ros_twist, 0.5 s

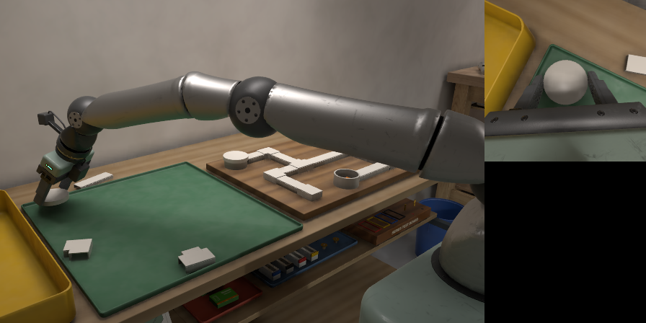R 798 404 47, 47 28 -84, 51 -86 0, 67. Camera -166 642 477, 72 -58 -37, -63 -78 1

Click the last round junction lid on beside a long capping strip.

twist: {linear: {x: -0.087, y: -0.150, z: 0.074}, angular: {x: 0.02, y: 0.00, z: -0.07}}
gripper: {position: 0.059}
